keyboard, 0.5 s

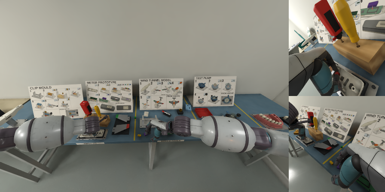R 37 599 345, -39 91 -17, -41 0 91, 34, tips 21 31 153, 30 86 154, 6 86 154. L -401 664 405, -8 100 3, 88 8 -47, 5, tips 24 -39 133, 27 -75 135, 9 -54 83. Base. Camera 687, 0 61 79, 100 0 0

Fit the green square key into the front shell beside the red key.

R> x1 L> d45 r51 w10 i2 e8 l2 z6 thumb 0 3 0 index 0 -5 0 middle 0 0 9
